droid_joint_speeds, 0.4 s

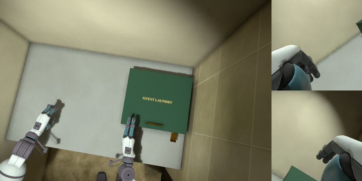R joints -7 17 -13 119 -62 -31 72, 594 -227 178, 80 -14 -58, 57 -11 82, 113, tips 21 -9 153, 30 124 155, 6 124 155. L joints 17 43 -25 108 25 -36 20, 676 238 142, 40 -14 -91, -86 29 -42, 46, tips 21 -25 153, 30 -90 154, 6 -91 155. Torso joints 568. Base. Camera 629 -265 1330, 15 0 -99, -2 -100 0

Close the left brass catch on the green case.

[0.04, 0.02, -0.01, -0.01, 0.07, -0.02, -0.05, 0.14, 0.000, 0.000, 0.000, 0.000, 0.000, 0.000, 0.000, 0.000, 0.000, 0.00, 0.00, 0.00, 0.00, 0.00, 0.00, 0.00, 0.62, 0.000, 0.000, 0.000, 0.000, 0.000, 0.000, 0.000, 0.000, 0.000, 0.000, 0.000, 0.000, 0.000]
